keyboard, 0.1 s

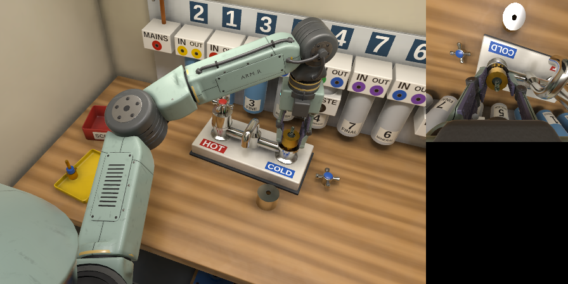R 190 574 576, 0 100 0, -99 0 16, 40. Camera 689, 1 72 69, 100 -1 0

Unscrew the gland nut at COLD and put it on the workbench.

> q12 x40
